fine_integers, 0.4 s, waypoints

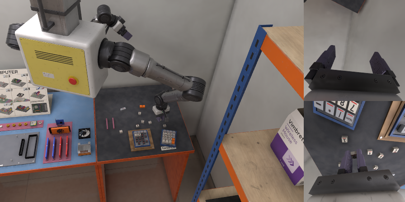R 276 -399 64, 0 0 -100, -65 76 0, 15. L 456 -118 517, 42 -53 -74, 78 62 -1, 94. Base. Camera -838 -524 1298, 71 12 -70, 23 -97 7
27645,-39939,6358,-10779,29470,-60,1543,45605,-11804,51689,10571,22030,-4228,9400,0,0,0

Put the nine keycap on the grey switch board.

17800,-34050,6245,-7587,30450,12,1056,45592,-11776,51682,10569,22035,-4218,9400,-7,20,1
